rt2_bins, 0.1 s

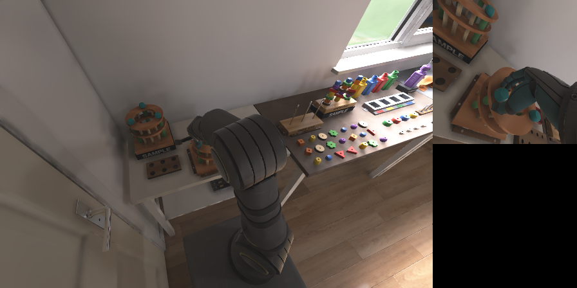R 498 37 167, -1 0 -100, 97 -22 -1, 38, tips 12 14 104, 20 65 105, 6 65 105. Base. Camera 12 132 743, 61 -22 -76, -34 -94 0

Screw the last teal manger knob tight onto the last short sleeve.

0 128 128 128 128 127 146 135 128 128 128 128 128 128 128 128 128 128 128 128
